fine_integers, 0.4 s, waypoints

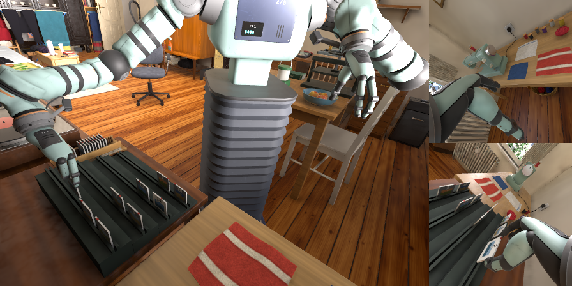R 413 -502 883, 0 0 -100, 73 68 0, 30, tips 13 10 104, 13 68 105, 5 37 55. L 390 113 1060, 0 0 -100, -100 0 0, 81, tips 13 10 103, 18 -89 104, 3 -90 105. Base. Camera 807 -256 1217, -84 15 -52, 13 99 7
41263,-50244,88261,12523,28806,-56,3009,1265,970,10420,1313,6771,10503,531,3705,5523,38962,11320,105958,22206,-22201,-33,8060,1272,1034,10331,1782,-8906,10425,346,-8955,10524,0,0,0

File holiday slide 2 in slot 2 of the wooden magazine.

33154,-50456,88446,12639,29002,-608,1552,1361,1784,10367,1375,5920,10429,531,3809,5244,38880,11300,105986,22210,-22204,-6,8060,1272,1034,10331,1782,-8906,10425,346,-8955,10524,0,-9,4
